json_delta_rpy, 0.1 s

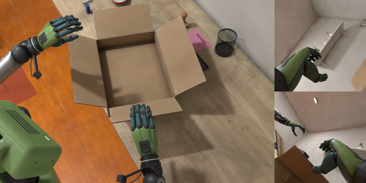R 426 160 192, 42 87 -24, -11 31 94, 72, tips 15 4 125, 21 90 125, 4 90 125, -12 91 122, -27 90 109. L 366 523 300, 98 2 -18, -18 39 -90, 62, tips 15 -8 124, 21 -85 125, 4 -86 125, -13 -86 121, -27 -89 109. Camera 163 -397 1211, 25 52 -82, 89 -46 -3

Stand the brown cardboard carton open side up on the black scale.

{"right": {"position": {"x": 2.0, "y": 3.1, "z": 16.3}, "rotation": {"roll": 0.0, "pitch": 0.0, "yaw": -0.6}, "grip": 0.76}}
